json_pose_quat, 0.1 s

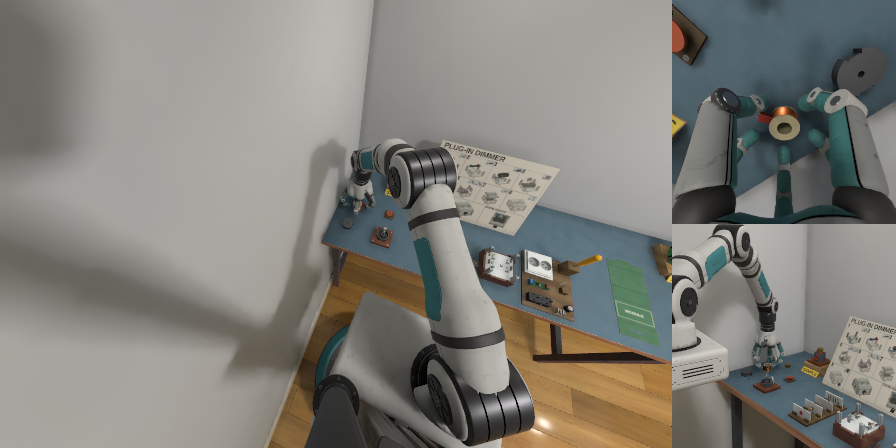R 574 388 879, 0 -1 -100, 6 100 -1, 65, tips 0 -41 147, 38 -13 146, 24 33 147, -24 33 147, -39 -13 147. Base. Camera 3 218 1738, 44 21 -87, 43 -90 0
{"arm": {"position": [0.574, 0.388, 0.879], "rotation": [0.002, -0.029, -1.000, 0.004], "gripper": 0.065, "thumb": [0.000, -0.041, 0.147], "index": [0.038, -0.013, 0.146], "middle": [0.024, 0.033, 0.147], "ring": [-0.024, 0.033, 0.147], "little": [-0.039, -0.013, 0.147]}, "base": [0.000, 0.000, 0.000]}

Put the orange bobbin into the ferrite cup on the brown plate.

{"arm": {"position": [0.574, 0.388, 0.878], "rotation": [0.001, -0.029, -1.000, 0.003]}}
